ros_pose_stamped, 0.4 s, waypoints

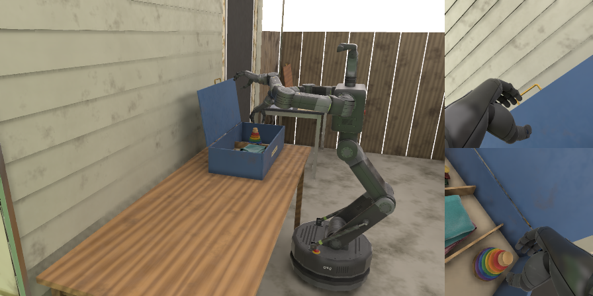R 583 -159 978, 2 -11 -99, 95 32 -1, 48, tips 15 15 125, 21 78 126, 4 79 126, -12 79 122, -27 81 109. L 656 74 1273, 79 0 -62, -62 0 -79, 50, tips 15 -14 125, 21 -79 125, 4 -79 125, -13 -80 121, -27 -82 109. Base. Camera -21 2176 1572, 33 -89 -31, -94 -35 1
right_pose: {position: {x: 0.5833, y: -0.1587, z: 0.9778}, orientation: {x: 0.581, y: 0.812, z: -0.037, w: 0.039}}
right_gripper: {position: 0.0483}
right_thumb: {thumb_x: 0.0151, thumb_y: 0.0153, thumb_z: 0.1246}
right_index: {index_x: 0.0213, index_y: 0.0781, index_z: 0.1258}
right_middle: {middle_x: 0.0037, middle_y: 0.0790, middle_z: 0.1255}
right_ring: {ring_x: -0.0122, ring_y: 0.0792, ring_z: 0.1216}
right_little: {little_x: -0.0273, little_y: 0.0815, little_z: 0.1095}
left_pose: {position: {x: 0.6562, y: 0.0744, z: 1.2725}, orientation: {x: -0.636, y: 0.635, z: -0.309, w: 0.312}}
left_gripper: {position: 0.0499}
left_thumb: {thumb_x: 0.0151, thumb_y: -0.0144, thumb_z: 0.1246}
left_index: {index_x: 0.0209, index_y: -0.0792, index_z: 0.1255}
left_middle: {middle_x: 0.0041, middle_y: -0.0794, middle_z: 0.1254}
left_ring: {ring_x: -0.0125, ring_y: -0.0802, ring_z: 0.1214}
left_little: {little_x: -0.0273, little_y: -0.0821, little_z: 0.1090}
base: {forward: 0.0000, left: 0.0000, turn_left: 0.000}

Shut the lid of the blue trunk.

right_pose: {position: {x: 0.5125, y: -0.1849, z: 1.0037}, orientation: {x: 0.569, y: 0.822, z: 0.000, w: 0.000}}
right_gripper: {position: 0.0481}
right_thumb: {thumb_x: 0.0152, thumb_y: 0.0150, thumb_z: 0.1246}
right_index: {index_x: 0.0213, index_y: 0.0783, index_z: 0.1258}
right_middle: {middle_x: 0.0037, middle_y: 0.0791, middle_z: 0.1255}
right_ring: {ring_x: -0.0121, ring_y: 0.0794, ring_z: 0.1217}
right_little: {little_x: -0.0272, little_y: 0.0817, little_z: 0.1095}
left_pose: {position: {x: 0.6593, y: 0.0738, z: 1.2729}, orientation: {x: -0.636, y: 0.635, z: -0.309, w: 0.312}}
left_thumb: {thumb_x: 0.0153, thumb_y: -0.0146, thumb_z: 0.1246}
left_index: {index_x: 0.0209, index_y: -0.0788, index_z: 0.1255}
left_middle: {middle_x: 0.0041, middle_y: -0.0793, middle_z: 0.1254}
left_ring: {ring_x: -0.0125, ring_y: -0.0791, ring_z: 0.1214}
base: {forward: 0.0001, left: 0.0000, turn_left: 0.000}
